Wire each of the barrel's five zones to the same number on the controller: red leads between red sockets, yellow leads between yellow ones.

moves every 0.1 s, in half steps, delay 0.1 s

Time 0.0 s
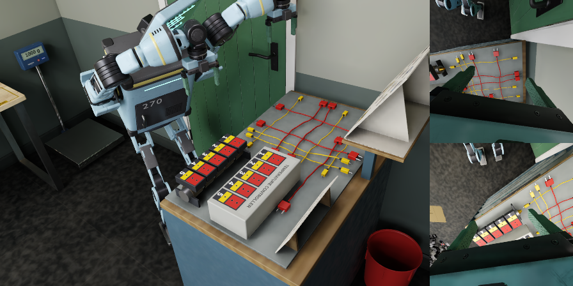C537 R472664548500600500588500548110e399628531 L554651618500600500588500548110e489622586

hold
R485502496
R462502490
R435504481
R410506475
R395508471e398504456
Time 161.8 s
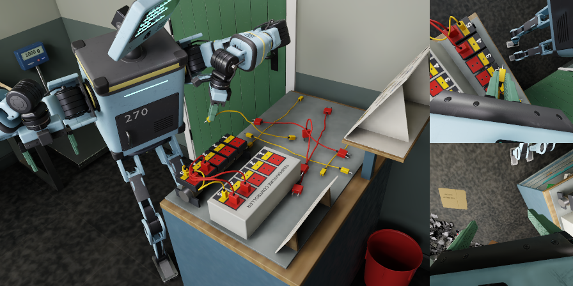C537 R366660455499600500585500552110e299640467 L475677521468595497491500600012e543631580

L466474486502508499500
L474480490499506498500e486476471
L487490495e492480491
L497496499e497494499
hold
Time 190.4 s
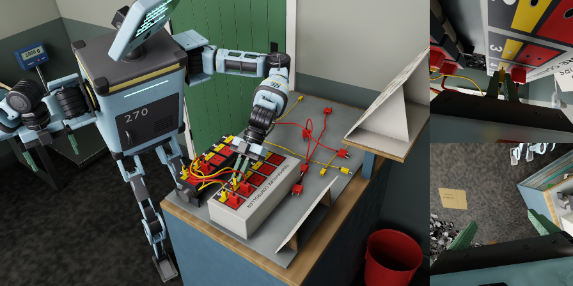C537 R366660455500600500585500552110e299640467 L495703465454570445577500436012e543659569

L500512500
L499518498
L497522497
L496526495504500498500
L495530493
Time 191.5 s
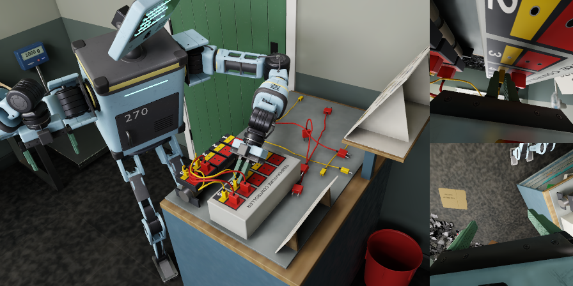C537 R366660455499600500585500552110e299640467 L495705465455570445577500436012e542661568

L500498500
L500498500500500500500
hold
hold
hold
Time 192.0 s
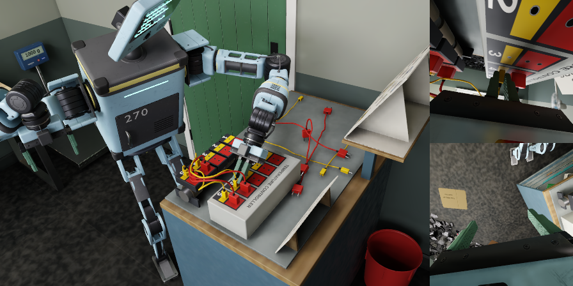C537 R366659455500600500585500552110e299640467 L495705465455570445577500436012e542661568

L500498500500500500510
hold
hold
hold
L506492508
L515476520e508484523
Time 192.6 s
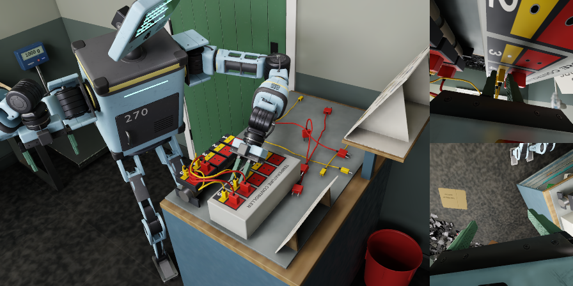C537 R366660455500600500585500552110e299640467 L495705465455570445577500436022e543660569

L523460527502500499500e509474527
L526450530505500496500
L526436530509498492500
L523422529517496488500
L528426536520496485526
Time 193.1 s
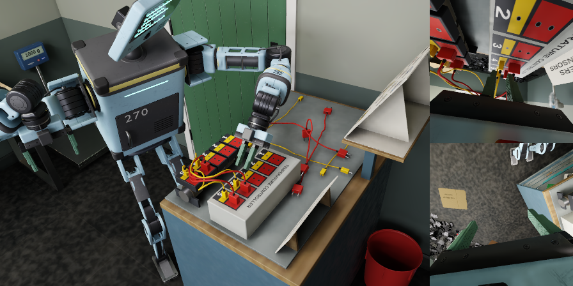C537 R366660455500600500585500552110e299640467 L502691473459575448578500437022e545650575

L537446545522496484500e499452513
L552472560523496483500e502460530
L565496575524496481500
L572514587526496480500
L575520590527496482500
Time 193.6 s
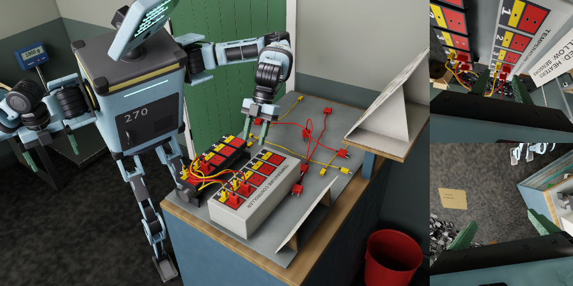C537 R366660455500600501585500552110e299640467 L513681487472589463580500440048e545642582

L576526591527494482500
L575526590526494480500e502500549
L576524591527496482500e500500550
L576522591527496482500e498502546
L577520589527496482500
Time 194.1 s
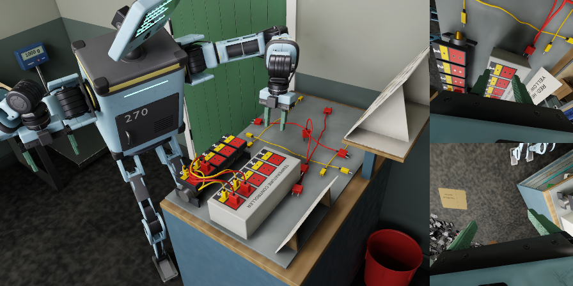C537 R366660455500600500585500552110e299640467 L534687512490598485583500444048e546643596

L575516590527496482500
L576516591528494484500
L576512591528494484500
L575512590527496482500
L577516589527496482500
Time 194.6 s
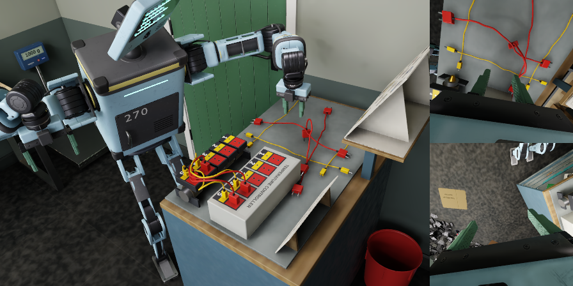C537 R366660455500600500585500552110e299639467 L557692540507599513586500449048e544646610

L577524589528496484500
L576532591528496484500
L576538591528496484500
L578540591528494484500e496508521
L575540590528494484500e496506515
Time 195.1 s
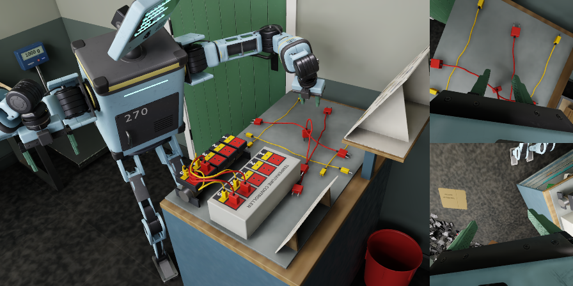C537 R366660455500600500585500552110e299639467 L576698562519591536588500452048e543649616

L575538588528496484500
L573538584527498486500
L569538579525498487500
L555538561519498489500
L534540538512498493500
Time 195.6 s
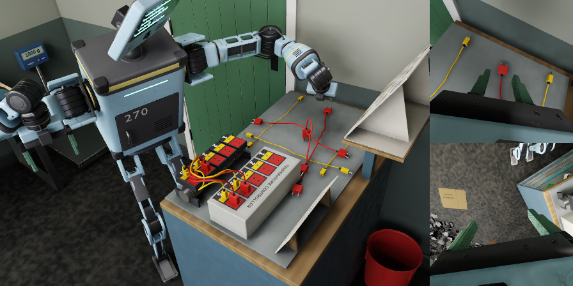C537 R366660455500600500585500552110e299639467 L596709586528576559590501456048e542652619

L516540517507500495500
L506536504
L502528499
hold
hold
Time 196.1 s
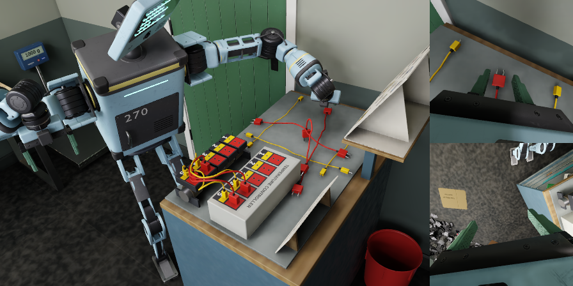C537 R366660455500600500585500552110e299639467 L601719592530571564590500457048e543654617

L500500500
hold
hold
L500516500
L499530498502500499500
L499536498
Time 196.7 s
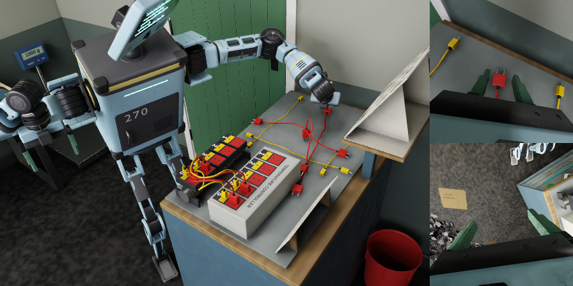C537 R366660455500600500585500552110e299639467 L601722592531571564590500457048e543655615

L501534497
L500528500
L500520500
L500510500
L500504500
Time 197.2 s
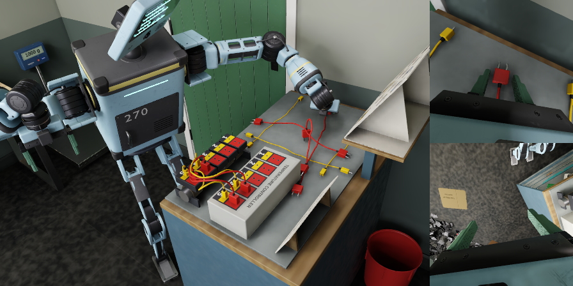C537 R366660455500600500585500552110e299639467 L601729592531570564590500457048e544657613

hold
L500500500500502500470
hold
hold
hold
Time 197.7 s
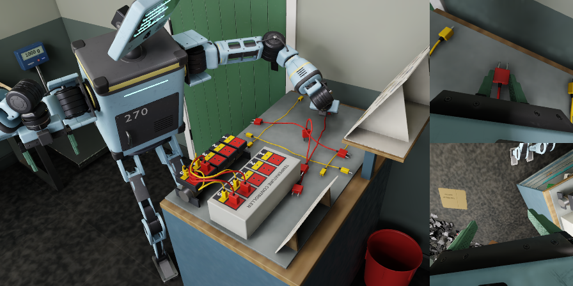C537 R366660455500600500585500552110e299639467 L601729592531570564590500456031e544657613

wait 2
L508492492e502492490
L518484481e507490475
L533472464
L543464453
L548456449
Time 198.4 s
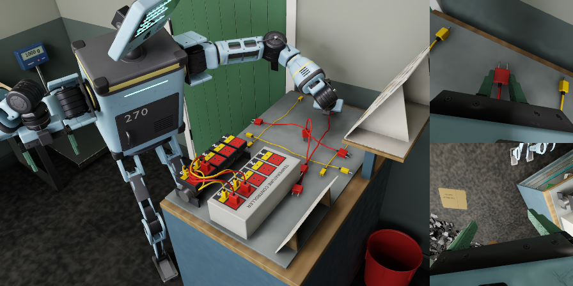C537 R366660455500600500585500552110e299640467 L606725586531571564590500456031e546655605

L547454452
L535452461
L518450471497500499500
L498444475491500504500
L480438469483500507500
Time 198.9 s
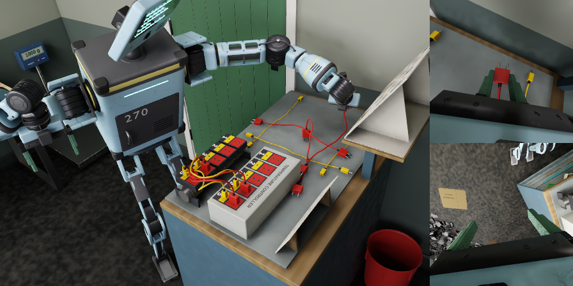C537 R366660455499600500585500552110e299640467 L615712575530572563590500456031e546652595

L464436457473500514500
L454436444466500517500e497468523
L443434429457500521500e496468521
L433434415450498526500
L429434411448500527500
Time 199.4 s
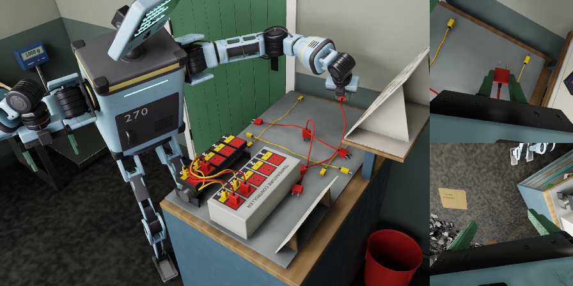C537 R366660455500600500585500552110e299639467 L603693560518592536590499456031e546644601

L428434409446500527500
L427434407445500528500
L427434407445500528500
L427434405445500528500e498492512
L427434405445500528500e498494510
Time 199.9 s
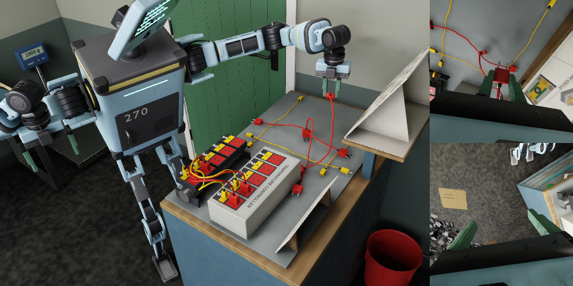C537 R366660455500600500585500552110e299639467 L583675534494599486590499456031e545641604

L431434410446500527500e499500507
L436432417450500526500
L445434428457500523500
L455436441465500519500
L468434457473500514500
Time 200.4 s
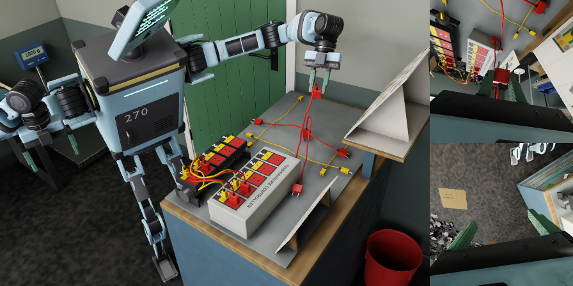C537 R366660455500600500585500552110e299640467 L565656512473579445590500456031e545641604

L479434472482498510500
L489434485
L496434495498500501500e495470478
L499432498
L500432500
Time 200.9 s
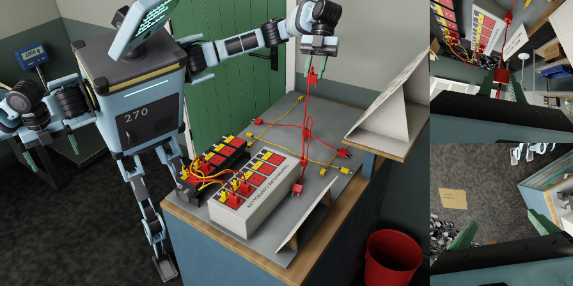C537 R366660455499600500585500552110e299640467 L561637507469571437590500456031e545635599

L500434500
L500434500
L497436499
L495440498498502501500
L492452497498504501500
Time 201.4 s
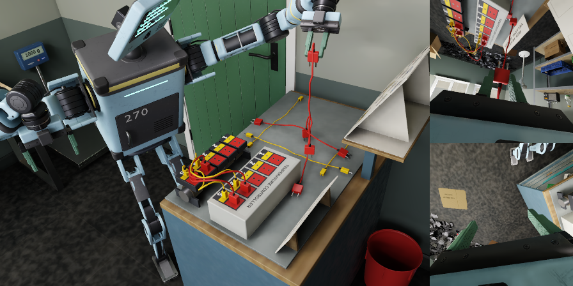C537 R366660455500600500585500552110e299640467 L561619507469571437590500456031e542626590

L489464496500504500500e488472483
L488482497500504500500
L485492496499506498500
L482498494500508500500
L480500493500508500500
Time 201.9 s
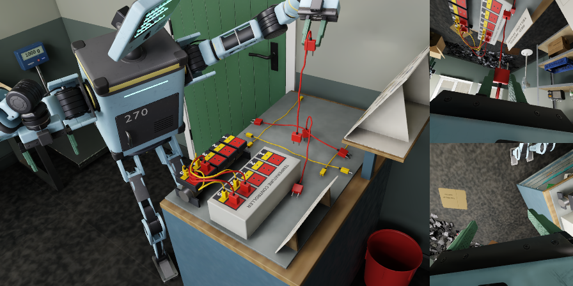C537 R366660455500600500585500552110e299640467 L558612506466571438587500451031e541622587

L478500494500508500500
L475500493500510500500
L475500491500510500500
L477500492500510500500
L478500494501510502500
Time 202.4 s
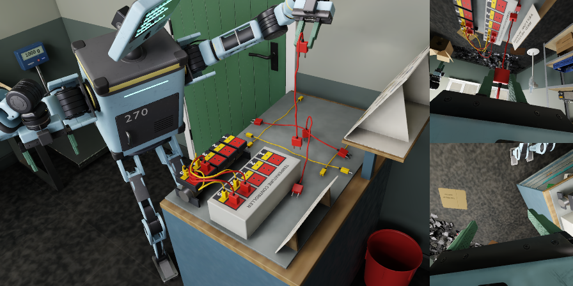C537 R366660455500600500585500552110e299640467 L551612504461571441583500444031e541623586

L480500493500508500500
L482500494498506501500
L485500496498506501500
L489500496500506500500
L492500497
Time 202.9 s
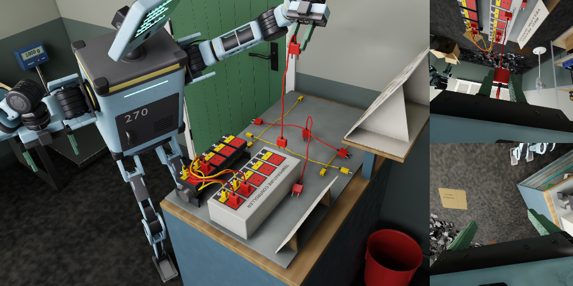C537 R366660455500600500585500552110e299640467 L546613502456570444579500438031e541623584

L493500499500502500500
L495500498500502500500
L497500499
hold
hold
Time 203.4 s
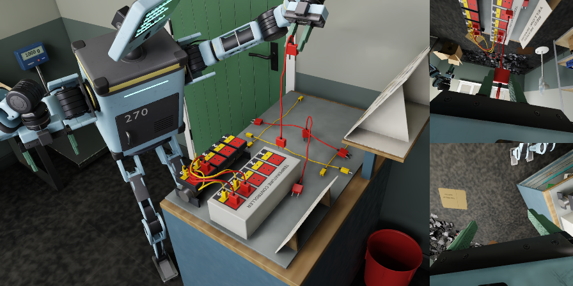C537 R366660455500600500585500552110e299640467 L545613502455571445577500437031e541623584

hold
hold
hold
hold
hold
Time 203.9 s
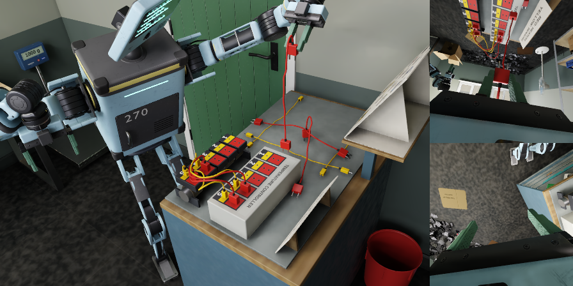C537 R366660455500600500585500552110e299640467 L545613502455571445577500437031e541623584

hold
hold
hold
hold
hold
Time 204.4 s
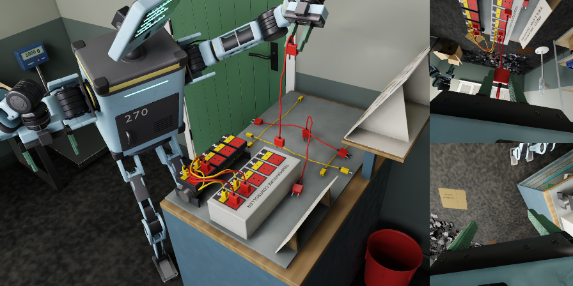C537 R366660455500600500585500552110e299640467 L545613502455571445577500437031e541623584

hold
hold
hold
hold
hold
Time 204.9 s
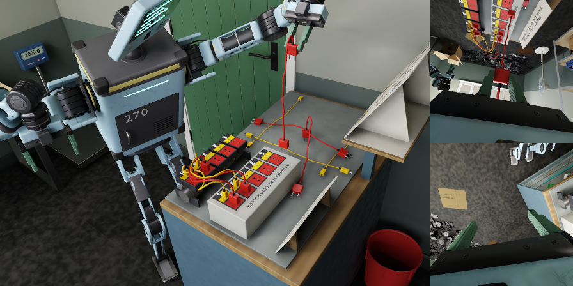C537 R366660455500600500585500552110e299640467 L545613502455571445577500437031e541623584

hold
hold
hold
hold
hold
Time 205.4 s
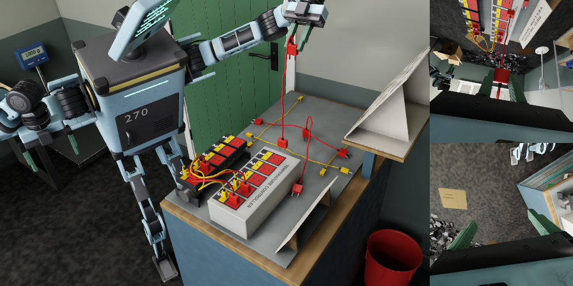C537 R366660455500600500585500552110e299640467 L545613502455571445577500437031e541623584

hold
L502516506
L506534508
L507542510e510524528
L504542509e509520527
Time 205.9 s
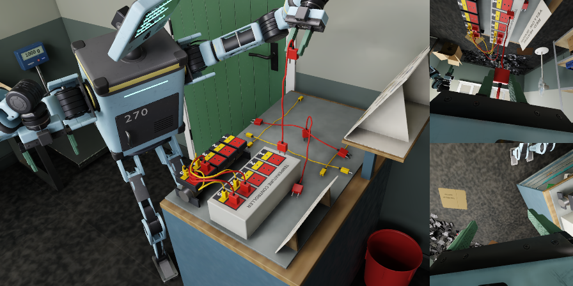C537 R366660455500600500585500552110e299640467 L546617503455571445577500437031e542626586

L498540501e508524523
L491540489e507518510
L479542472
L473548462
L469542459
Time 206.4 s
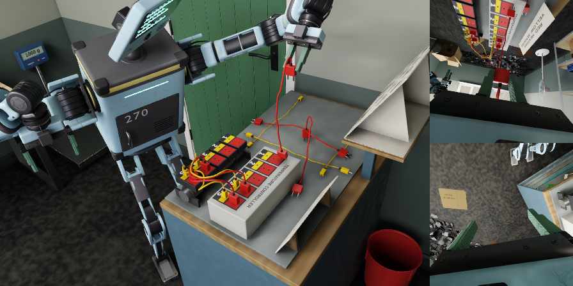C537 R366660455500600500585500552110e299640467 L542630499455571445577500437031e544632590

L470552461
L470562461
L468572461e504522498
L460582467e504524505
L449582478e505528511
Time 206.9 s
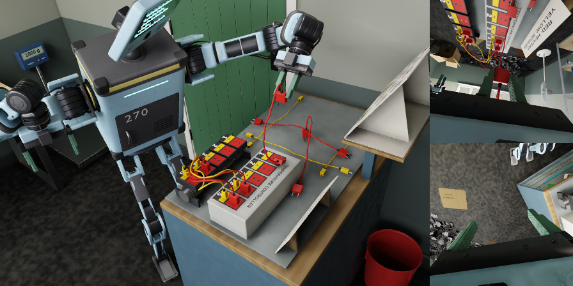C537 R366659455500600500585500552110e299639467 L533649488455571445578500437031e545638589

L433580496e505530522
L416570512e504524529
L405564521e503520532
L403560527e501514528
L402558529e501512522
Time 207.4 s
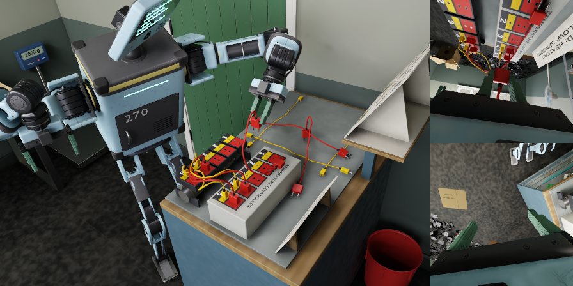C537 R366660455500600500585500552110e299640467 L509669491456571445578500437031e546645595

L401558527e501508513
L403558527501502502500
L409552526
L425550523
L444546517
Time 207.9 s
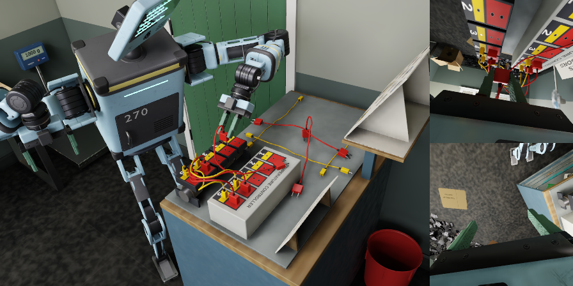C537 R366660455500600500585500552110e299640467 L484684498455571445577500437031e546647595

L465546511
L482548503
L492544501
L498534501
L500518500
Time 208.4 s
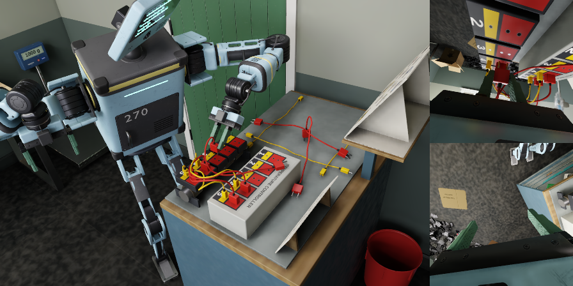C537 R366660455500600500585500552110e299640467 L479696499455571446577500437031e546652593

hold
L502500499
hold
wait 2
L501512502499502498500
L501524502
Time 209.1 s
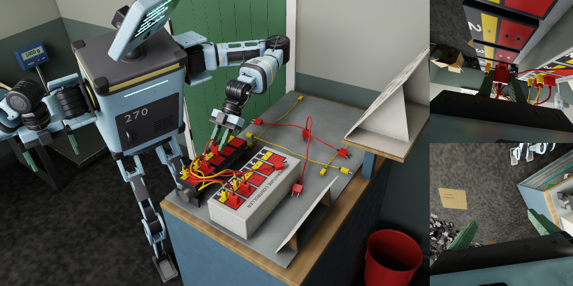C537 R366660455500600500585500552110e299640467 L479697499455571446577500436031e546653593

L500526500
L502520499
L500512500
L500504500499500498500e499496498
Le502492499
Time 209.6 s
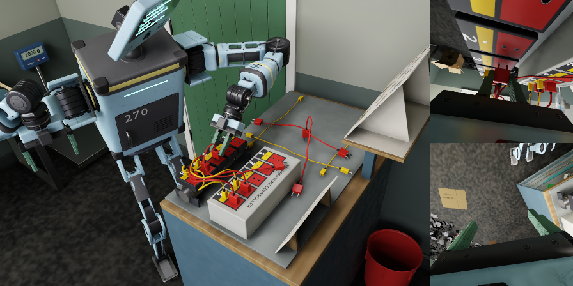C537 R366660455500600500585500552110e299639467 L479701499455571445577499436031e546654593

hold
hold
L500514500
L500524500
L499528498502500499500
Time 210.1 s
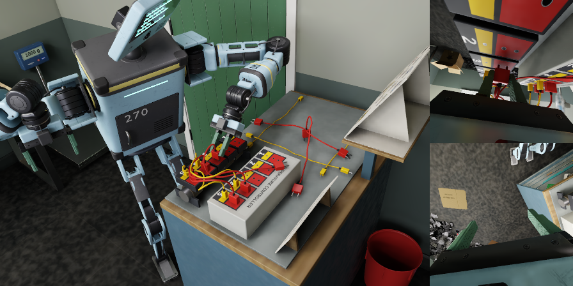C537 R366660455500600500585500552110e299640467 L479703499455571445577499436031e546654593

L497526497
L496530495504500498500
L495530493
hold
hold
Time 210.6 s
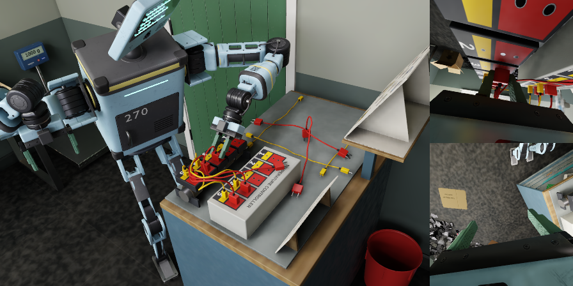C537 R366660455500600500585500553110e299640467 L479705499455570444577498436031e546655592

hold
hold
L497514497
L500500500504502498500
L501498502502502499500
hold
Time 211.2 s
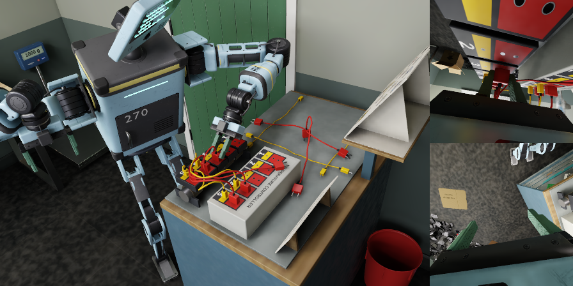C537 R366660454500600501585500552110e299640467 L479705499455571446577499436031e546655593

hold
hold
hold
L501498502500500500511
hold
hold
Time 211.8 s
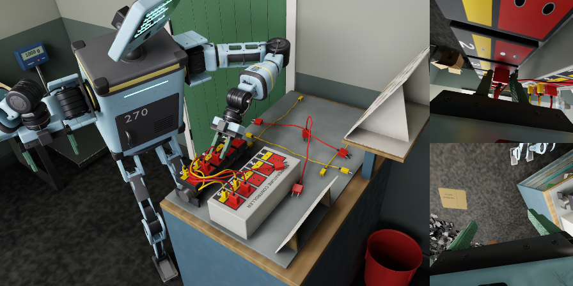C537 R366659455500600500585500552110e299640467 L479704499455571445577499436042e546655593

hold
L505492507
L514476518
L523460527505502496500
L526448530510506489500
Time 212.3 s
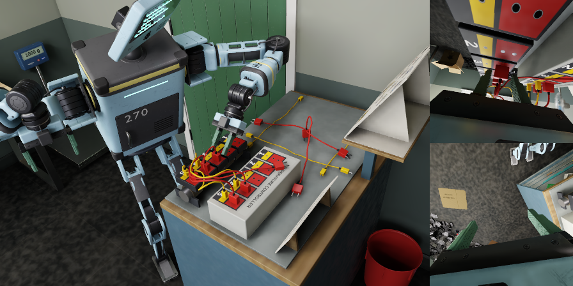C537 R366660455500600500585500552110e299640467 L482699503456572446576499435042e546653598

L523440527519512483500
L521434524528516475500e499448468
L526434515533518466488e494432441
Re500500500 L535442505535522461500
L545458489536522458500
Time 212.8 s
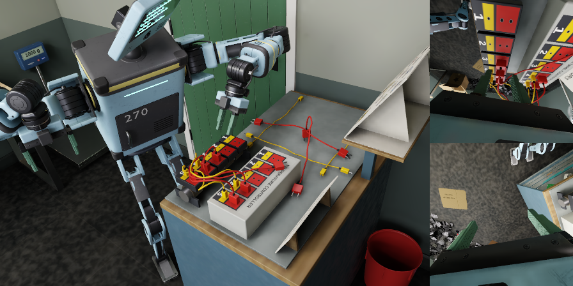C537 R366659455500600500585500552110e299640467 L489683508468590469567498426042e546642593

L556482474538522456500
L565490459533524451500e470450400
L571508452531522452500e463460405
L576514448527522451500e461472410
L577518445524522450500e461484414
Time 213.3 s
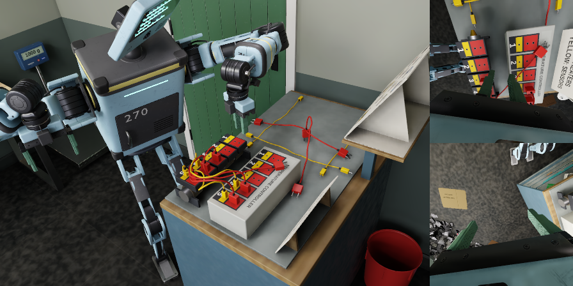C537 R366660455499600500585500552110e299640467 L505680499506600503549500413030e539629568

L576516444522522449500e457486420
L577518445521522447500e455488426
L572518450517522449500
L563518453514520452500
L551526463509516461500
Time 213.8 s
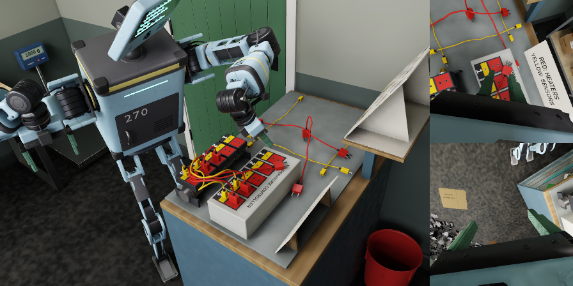C537 R366660455499600500585500552110e299640467 L527685484555582516528501404030e527627545

L535534474504512474500
L520538485503506486500
L508538492
L501528497
hold
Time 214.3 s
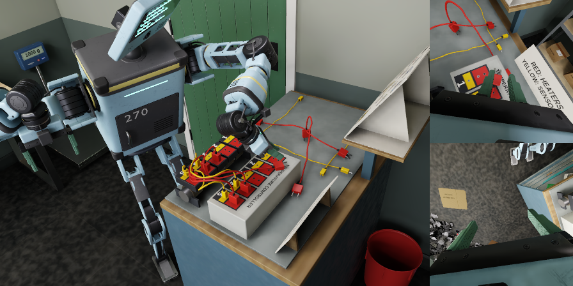C537 R366660455500600500585500552110e299640467 L532694481565574516523500403030e524632540

L498502501
hold
hold
hold
L502486504501504497518
L501476508502508495500
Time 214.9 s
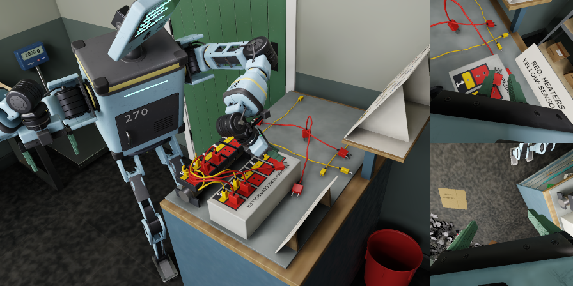C537 R366660455500600500585500552110e299640467 L532694481566574515522500403030e525631541

L499488509502506495500
L499512509500504496500
L502526504
L500528500
L500518500
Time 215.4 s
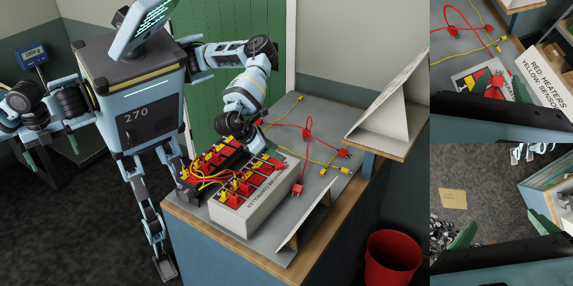C537 R366660455500600500585500552110e299640467 L532695483569571513518500402048e526632541

L500506500
hold
hold
hold
L500512500502500495500e491500489
L500526500502500488500
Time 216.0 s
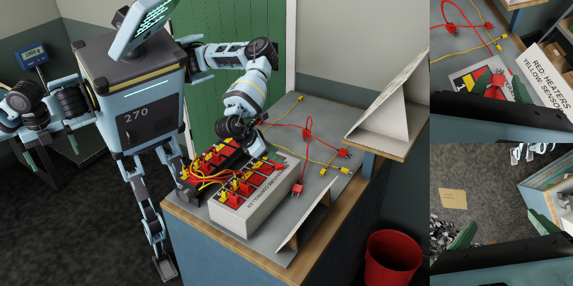C537 R366660455500600500585500552110e299640467 L532697482569571513518500402048e526633541

L498534501502498488500
L498536501501498493500
L500530500
L501522502
L500512500
